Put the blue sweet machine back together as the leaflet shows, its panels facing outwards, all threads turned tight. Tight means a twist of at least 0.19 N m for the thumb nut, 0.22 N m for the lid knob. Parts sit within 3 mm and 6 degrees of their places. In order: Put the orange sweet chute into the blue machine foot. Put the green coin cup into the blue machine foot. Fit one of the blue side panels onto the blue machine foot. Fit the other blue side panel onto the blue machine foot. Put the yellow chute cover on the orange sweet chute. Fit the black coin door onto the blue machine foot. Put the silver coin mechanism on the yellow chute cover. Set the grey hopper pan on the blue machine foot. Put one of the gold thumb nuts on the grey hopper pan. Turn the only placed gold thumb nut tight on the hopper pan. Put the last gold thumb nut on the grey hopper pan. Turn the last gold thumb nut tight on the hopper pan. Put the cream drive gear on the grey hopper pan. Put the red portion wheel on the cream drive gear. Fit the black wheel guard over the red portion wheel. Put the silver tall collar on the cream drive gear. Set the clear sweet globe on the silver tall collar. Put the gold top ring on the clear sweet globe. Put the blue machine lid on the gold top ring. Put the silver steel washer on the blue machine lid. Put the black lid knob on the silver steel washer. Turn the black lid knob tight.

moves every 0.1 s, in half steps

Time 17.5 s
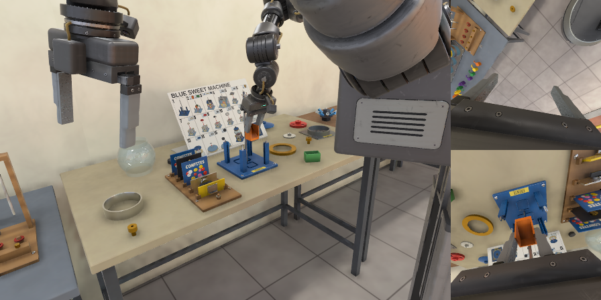C522 R519588504479593531416499446035e546486527 L452534350479598501587519455110e483461292

hold
hold
R494518511501500507500
R488536518504500514500
R491556518502500513500
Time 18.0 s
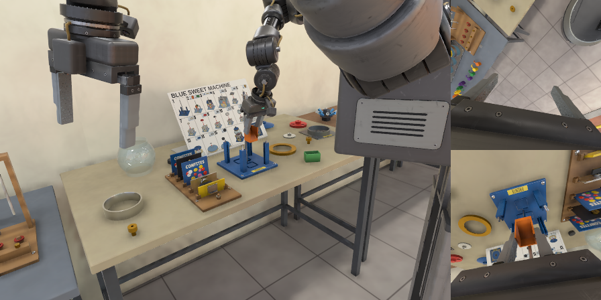C522 R517591506476592532416497446035e547489529 L452534350479598501587519455110e483461292

R495568509
R499574502
R500574500
R501570498e501576510
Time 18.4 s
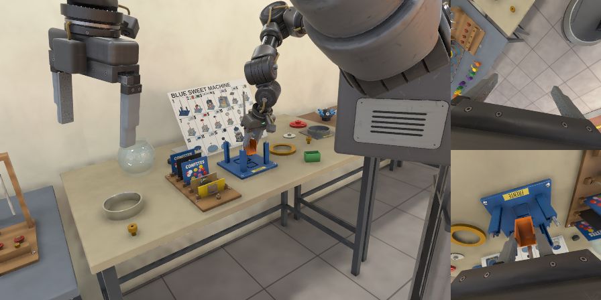C522 R517605507473591532416494446035e545502530 L452534351479598501587519454110e483461292

R502560501e509568512
R502542501e508546507
R500522500
R501512498
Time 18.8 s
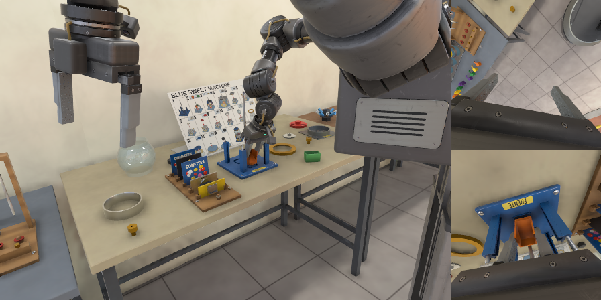C522 R517614507473591532416494446035e546512531 L452534351479598501587519454110e483461292

R501510498
R504508497
R507504499
R508506498
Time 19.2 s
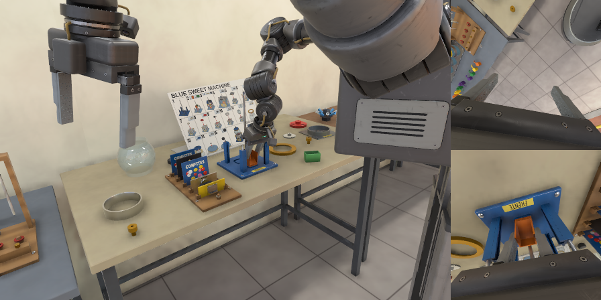C522 R517614507473591532416494446035e546513531 L452534350479598501587519455110e483461292

R507506499499500497500
R503506499499500493500
R500508500498500487500
R497508501498500487500
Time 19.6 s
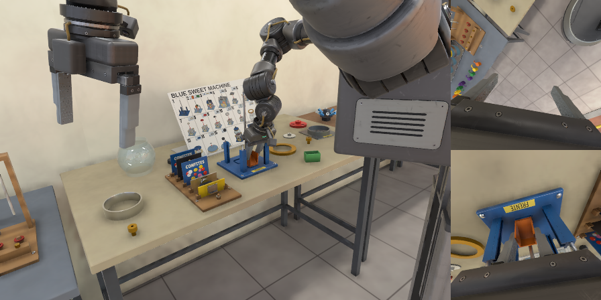C522 R517615507476592532416497446035e546513531 L452534350479598501587519455110e483461292

R495506502496500491500
hold
hold
R500504500500500500500
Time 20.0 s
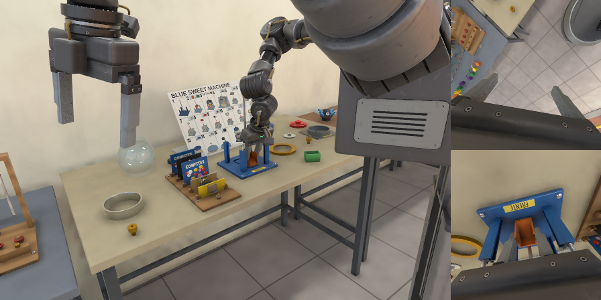C522 R517616507479593531416499446035e546513531 L452534351479598501587519454110e483461292

hold
hold
R500504500500500500510
hold
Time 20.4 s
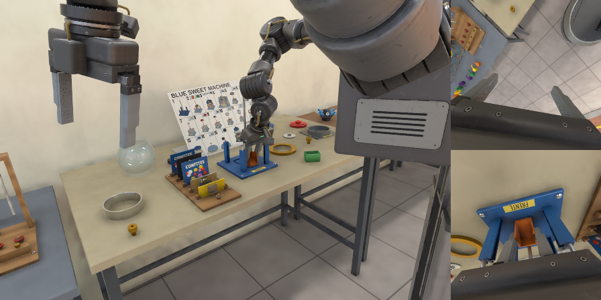C522 R517616507480593531416500446037e546513531 L452534351479598501587519454110e483461292

hold
hold
R500500500
hold
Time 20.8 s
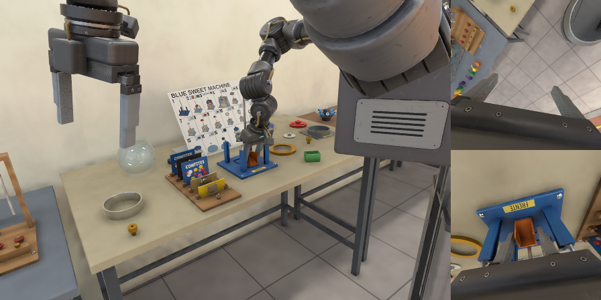C522 R517616507480593531416500446045e545513531 L452534351479598501587519454110e483461292

hold
hold
R504482497
R507462492
R509440487
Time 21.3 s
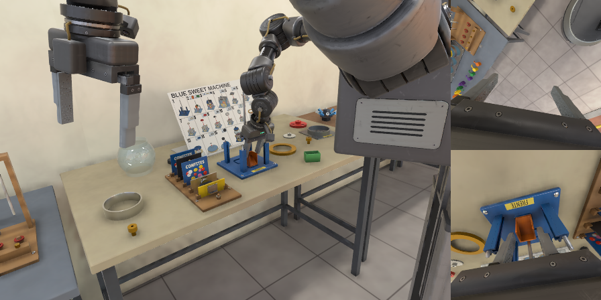C522 R518611506480593531416499446045e545510531 L452534351479598501587519454110e483461292

R510428485
R511416483500506500500
R513416484500516500500e484408471
R515438490499540497500e471412453
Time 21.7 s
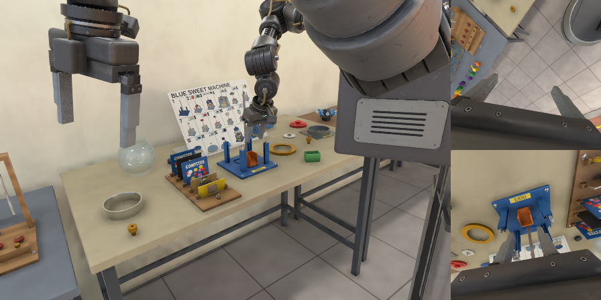C522 R520595503481593532412499452045e544496528 L452534351479598501587519454110e483461292

R516462495499560497500e470436454
R520476497499572497500
R522480498500570500500
R523482499500568500500e487462470
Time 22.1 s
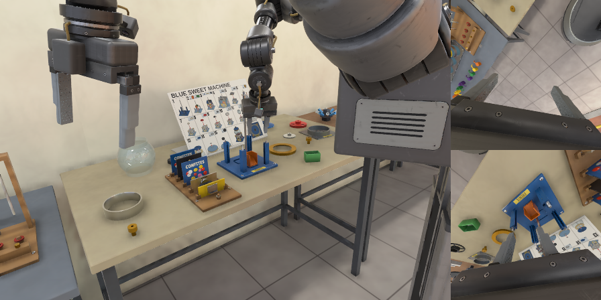C522 R524589502498593536400499496045e539487521 L452534351479598501587519454110e483461292

R526484498500564500500e493460476
R529484497498562499500e503470490
R534488496498562499500e511488506
R539492499497564501500
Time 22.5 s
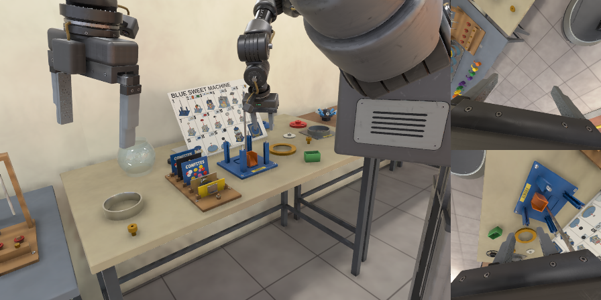C522 R530586501514593533408500539045e539481518 L452534350479598501587519455110e483461292

R548496499499568502500
R556500498500572500500
R564504498500576500500
R572512505498578499500
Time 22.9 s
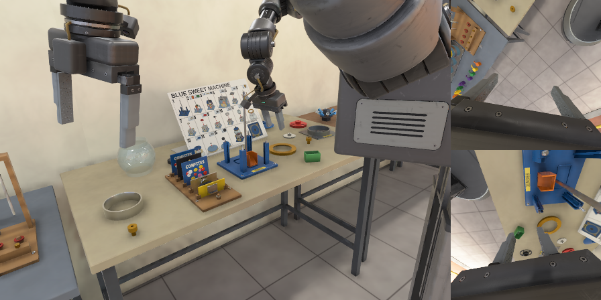C522 R541586501527594522438499578045e545482524 L452534350479598501587519454110e483461292

R578518515497576501500
R582528528499574502500
R580534541499576502500
R572538548500576500500
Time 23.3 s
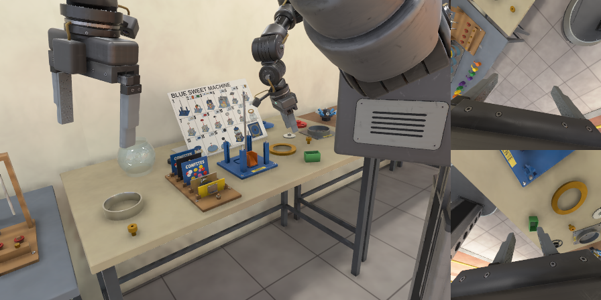C522 R557591507533594505485500599045e561488538 L452534351479598501587519454110e483461292

R560538548500576500500
R550534543500574500500
R541530538501574503500e614546541
R535526532502576501500e611542535
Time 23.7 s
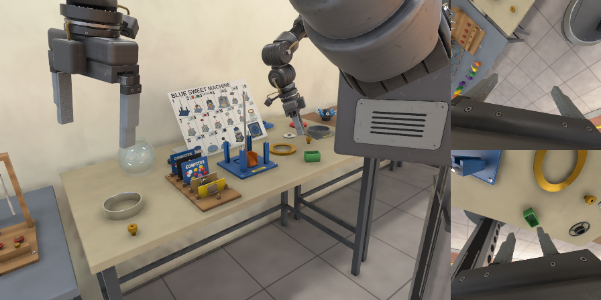C522 R566597515531594488535500594045e584496549 L452534351479598501587519455110e483461292

R530522528502576501500
R526518523502576501500
R524516520501574503500
R522512519501574503500
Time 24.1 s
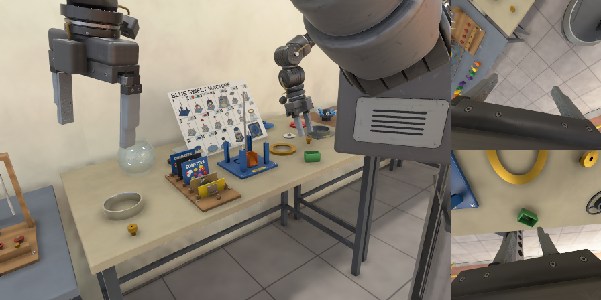C522 R572601520520595475578500563045e604503552 L452534351479598501587519454110e483461292

R520510518502574501500e599540497
R518510517502574501500e597536493
R518508517500574500500
R513506514502564501500
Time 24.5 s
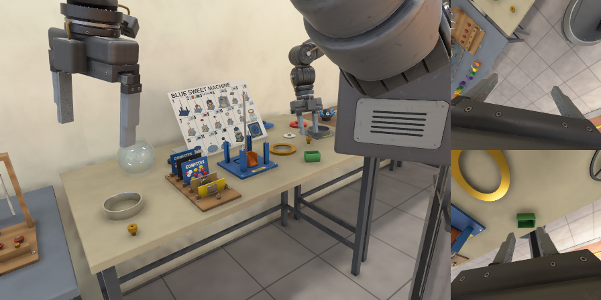C522 R575602523505595469598500517045e624509551 L452534351479598501587519454110e483461292

R510504507500548500500
R505504503500528500500
R502502501500514500500
hold
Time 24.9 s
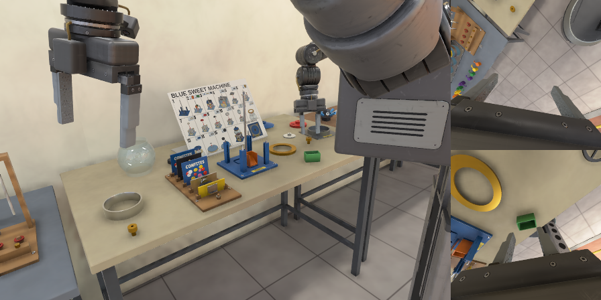C522 R576602524500595469600500499045e631510549 L452534351479598501587519455110e483461292

hold
hold
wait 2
R499516493500500500471
R501530485
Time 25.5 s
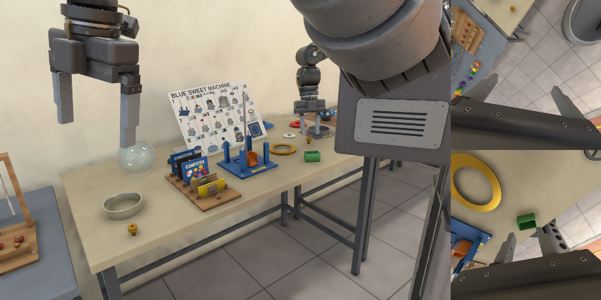C522 R576604523500595469600500499036e631511549 L452534351479598501587519454110e483461292

R502540479
R501542478
R499542477
R501540478
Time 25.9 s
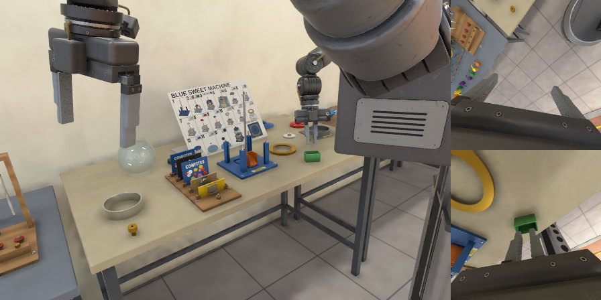C522 R576612518500595469600500499016e627512550 L452534351479598501587519454110e483461292

R502538480
R501536485502498501500e486520501
R501534489e486520501
R499530493500500500500e488520501
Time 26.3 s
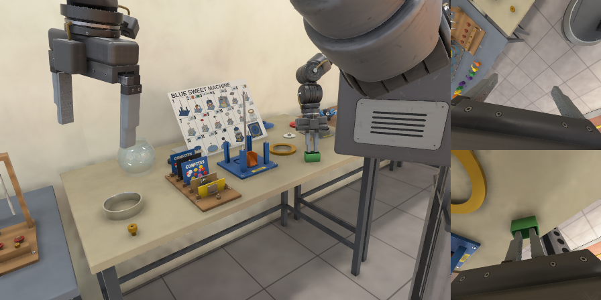C522 R576619516500595469600500500016e624516551 L452534351479598501587519454110e483461292

R499520497
hold
hold
hold
R500500500500500500518
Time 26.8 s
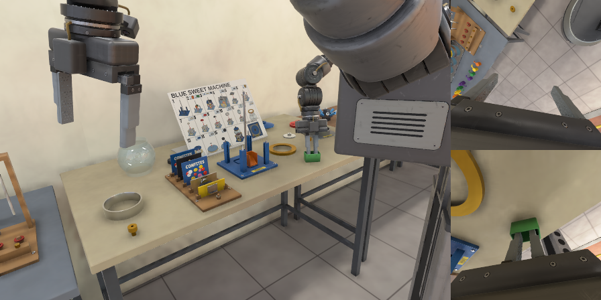C522 R576620515500595469600500499016e623517551 L452534351479598501587519454110e483461292

hold
R500502500
hold
hold
hold
